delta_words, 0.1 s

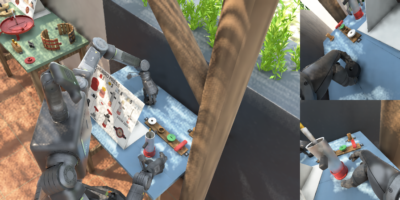R 41 1313 805, -24 58 78, 96 1 28, 79, tips 15 0 125, 23 94 126, 6 94 126, -10 40 66, -22 40 59. L 19 1332 1226, 0 100 0, -53 0 85, 55, tips 15 -11 124, 24 -82 126, 6 -81 125, -10 -40 66, -21 -38 59. Base. Camera 1352, 2 74 68, 100 -2 0

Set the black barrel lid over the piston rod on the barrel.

R right 0 tipaway 0 close 1t500499500i500500500m500500500r500500500l500500499 L right 0 close 17t500502500i500512500m500500499r500500500l500500499 B500500500
